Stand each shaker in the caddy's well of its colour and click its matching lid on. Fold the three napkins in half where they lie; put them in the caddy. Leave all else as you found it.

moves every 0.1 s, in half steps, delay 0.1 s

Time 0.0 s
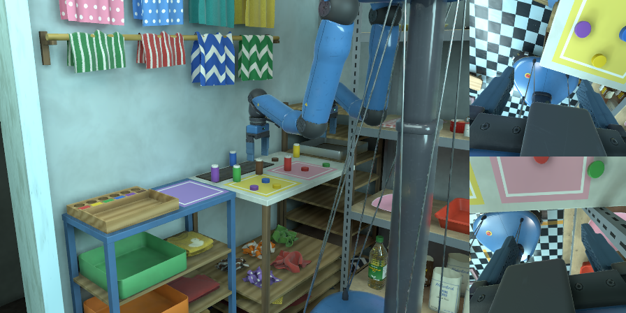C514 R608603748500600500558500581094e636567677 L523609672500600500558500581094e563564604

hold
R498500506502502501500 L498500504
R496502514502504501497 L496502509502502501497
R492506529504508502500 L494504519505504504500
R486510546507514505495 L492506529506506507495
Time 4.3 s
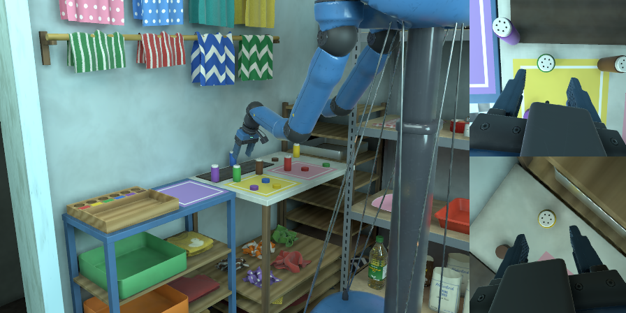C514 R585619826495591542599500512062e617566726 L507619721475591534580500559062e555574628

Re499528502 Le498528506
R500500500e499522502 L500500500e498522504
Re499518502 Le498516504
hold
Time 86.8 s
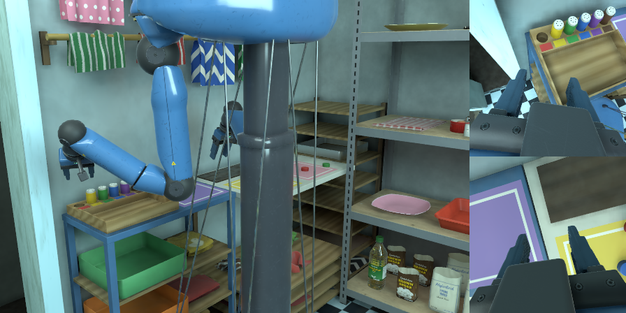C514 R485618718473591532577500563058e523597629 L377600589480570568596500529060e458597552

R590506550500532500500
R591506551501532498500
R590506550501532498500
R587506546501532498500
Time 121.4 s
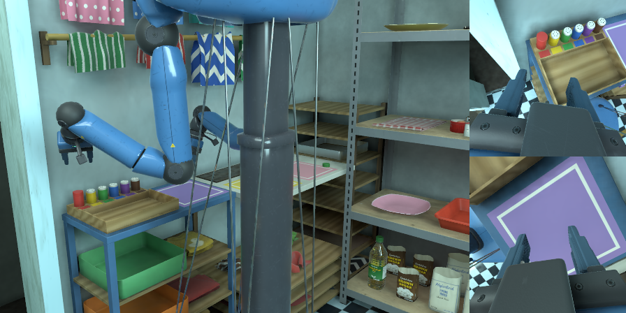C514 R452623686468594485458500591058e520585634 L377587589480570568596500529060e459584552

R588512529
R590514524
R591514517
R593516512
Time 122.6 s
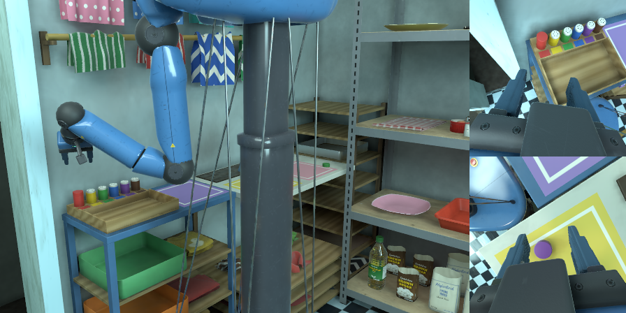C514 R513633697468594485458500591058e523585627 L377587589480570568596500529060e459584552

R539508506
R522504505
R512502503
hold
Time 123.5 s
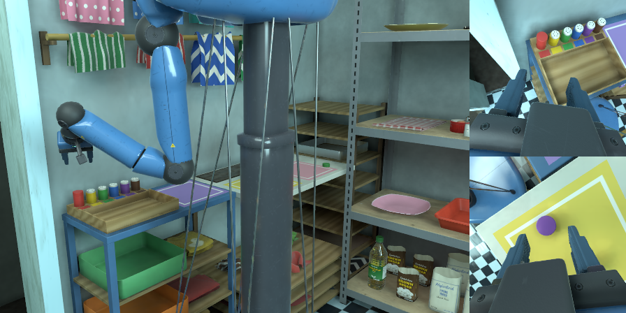C514 R523635698469594485458500591058e523585629 L377587589480571568596500529060e459584552

R495518496
R493524495500502500500
R490528493
R490532493
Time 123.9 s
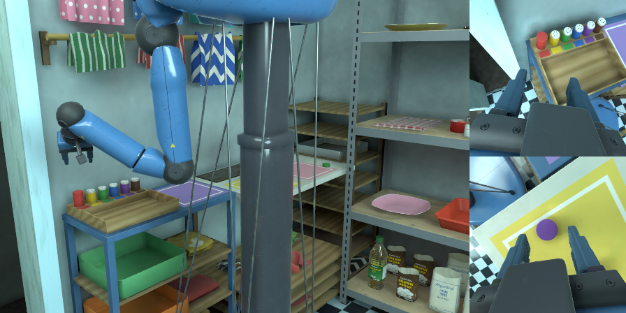C514 R522640697469594485458500591058e523585628 L377587589480571568596500529060e459584552

R490532493
R492526494
R495518496
R496512498503500499500
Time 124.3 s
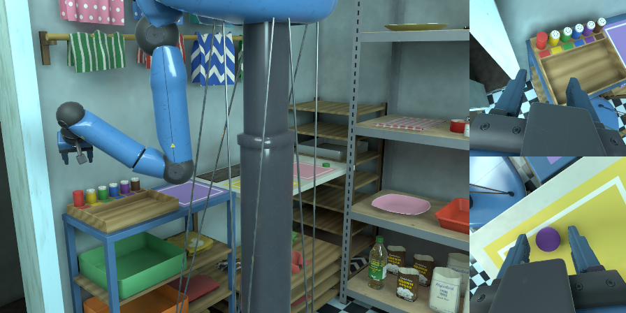C514 R519646696469594485459500591058e522585626 L377587589480571568596500529060e459584552

R496508498
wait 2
R500500500500500500460
R500500500500500500460
R500500500500500500460
hold
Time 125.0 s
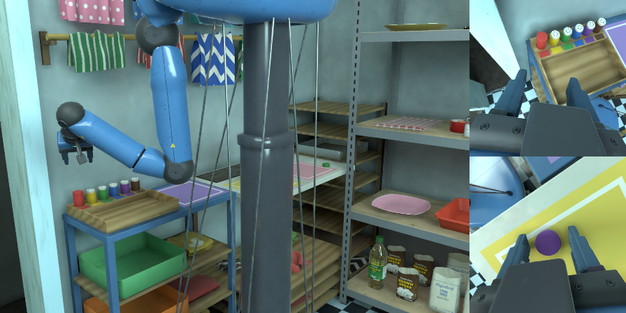C514 R519648696469594486458500591058e522585626 L377587589480571568596500529060e459584552

hold
R500498500500500500460
R500498500500500500490
R500500500500500500490
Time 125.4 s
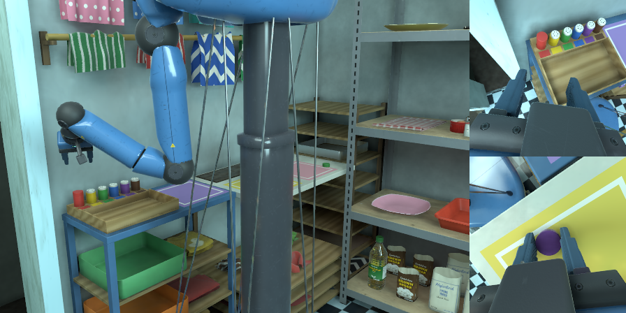C514 R519647696469594486458500591036e522585626 L377587589480571568596500529060e459584552

R501500498500500500490
hold
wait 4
R499494502
R497484501
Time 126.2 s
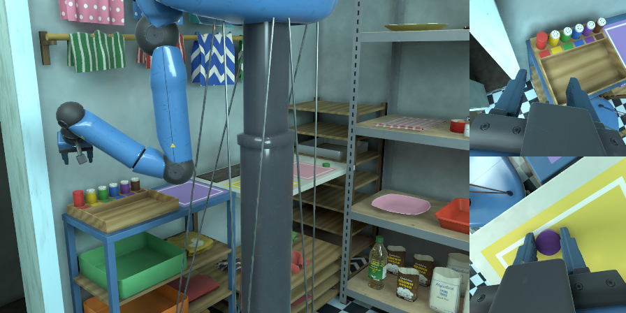C514 R519647696469594486458500591036e522585625 L377587589480571568596500529060e459584552

R491472500
R485460500
R468454497
R450454496
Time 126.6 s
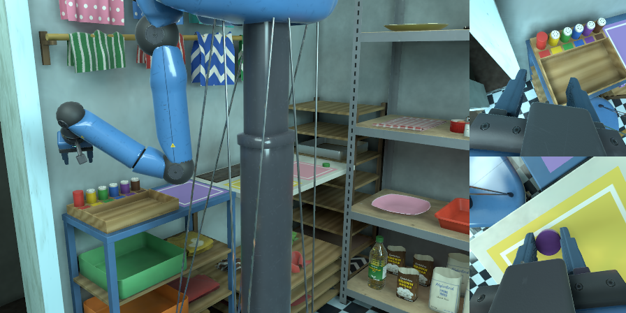C514 R517642696470594487459499591036e522585625 L377587589480571568596500529060e459584552

R430466491
R415478489499500502500
R412482488
R412484488
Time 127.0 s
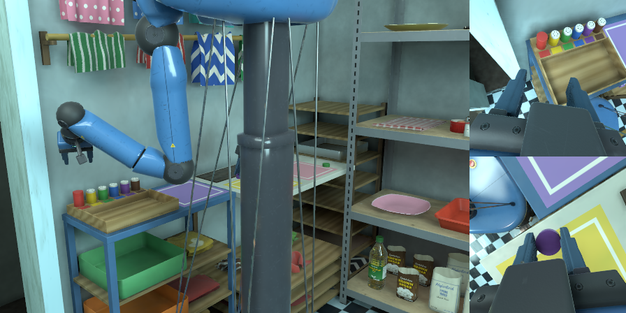C514 R502634694470594486458500591036e523584623 L377587589480571568596500529060e459584552

R410484487
R410484487499498502500
R410484487
R409484489
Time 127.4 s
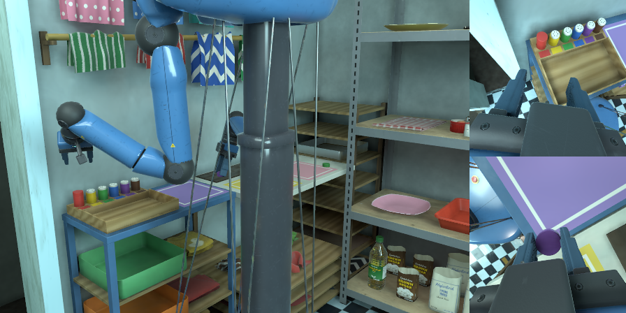C514 R482630691470594486458500591036e525585624 L377587589480571568596500529060e459584552

R410484487
R408484486
R409484483
R412486481
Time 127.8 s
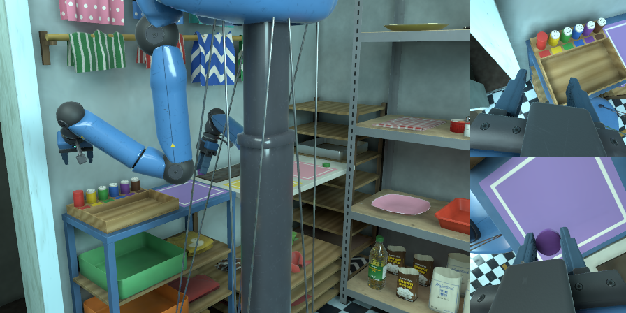C514 R462627688470594486458500591036e523585630 L377587589480571568596500529060e459584552

R414488478
R413488473499498502500
R412488471
R414490467
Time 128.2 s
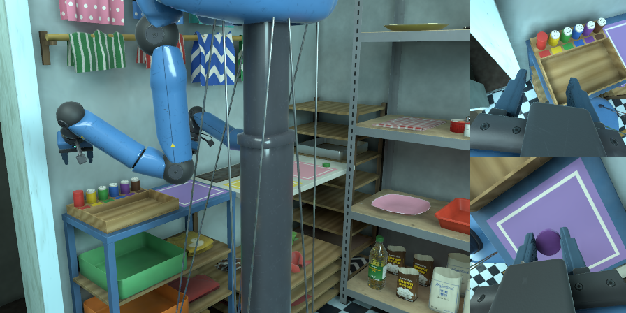C514 R443624682470594485457500590036e517584636 L377587589480571568596500529060e459584552

R416492463
R416492463
R418492462
R416492462500498500500
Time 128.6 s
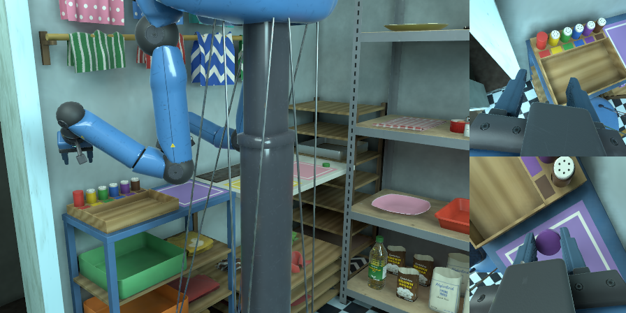C514 R424622674470594485457500590036e507583640 L377587589480571568596500529060e459584552

R416492462
R418494462
R423498471
R429504482
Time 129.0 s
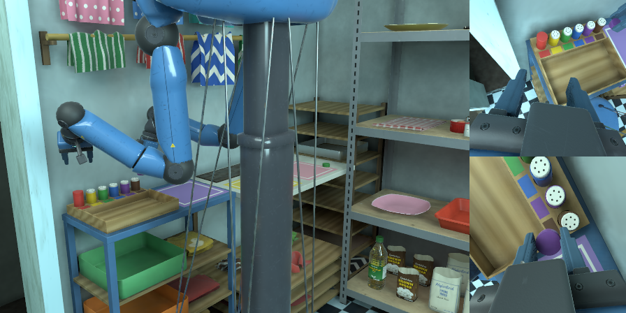C514 R405621666470594485456500590036e495579643 L377587589480571568596500529060e459584552

R445512496
R460516507
R474512510
R485506509
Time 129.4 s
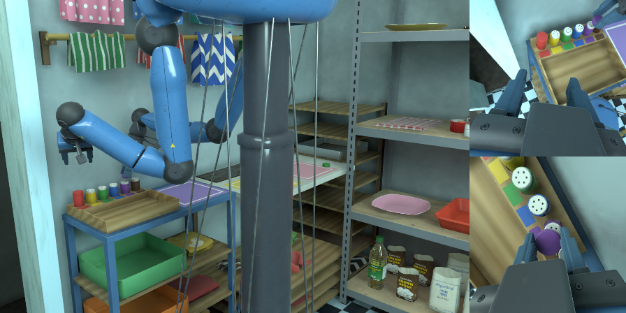C514 R393623664470594485456500590036e485575645 L377587589480571568596500529060e459584552

R494504504
hold
hold
hold
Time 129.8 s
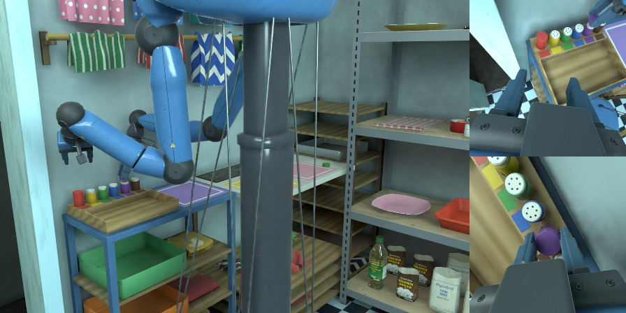C514 R390625665470594485456500590036e483574645 L377587589480571568596500529060e459584552

hold
R501502498
R502506496
R502508496
R501508498
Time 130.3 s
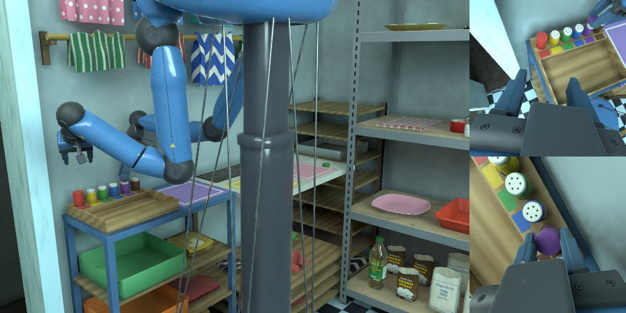C514 R391625665470594485456500590036e483574645 L377587589480571568596500529060e459584552

R500510500
R500510500
R500508500
R500508500
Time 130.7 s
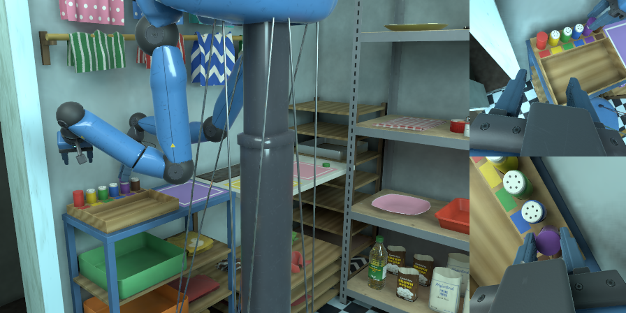C514 R390628664470594485456500590036e483574645 L377587589480571568596500529060e459584552

R502510501
R502510501
R501510498
R501512498
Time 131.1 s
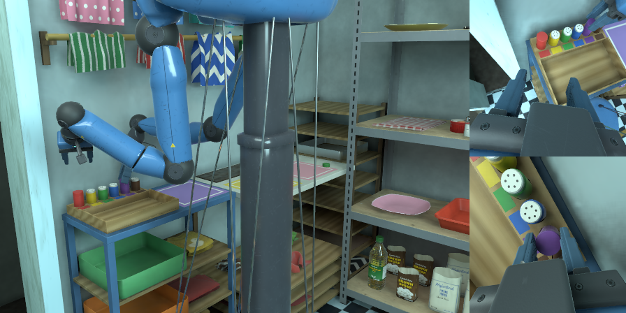C514 R390629664469594485456500590036e483574645 L377587589480570568596500529060e459584552

R502514501
hold
hold
hold
R500510500
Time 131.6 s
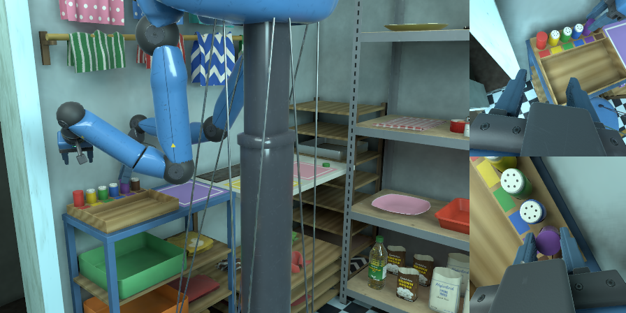C514 R390629664469594485456500590036e483574645 L377587588480570568596500529060e459584552

R500508500
R502504501
R503500499
R500496500
R500492500
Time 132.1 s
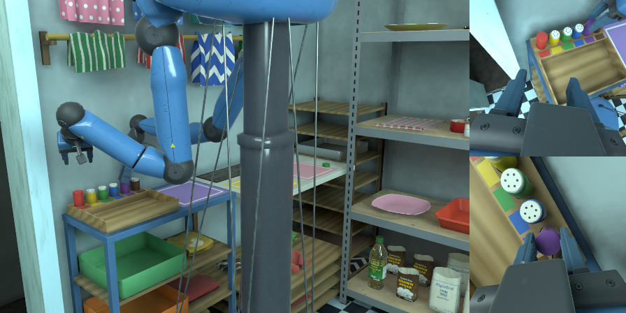C514 R391629664470594485456500590036e483574645 L377588589480571568596500529060e459584552

R500490500
R501492498
hold
hold
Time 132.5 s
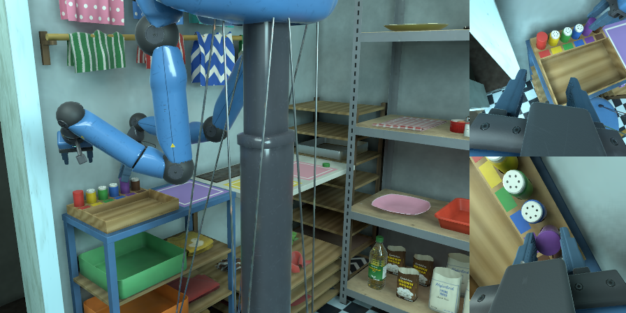C514 R391628664470594485456500590036e483574645 L377587589480571568596500529060e459584552

hold
R500500500
R500502500
R500504500
R500506500
R502504501
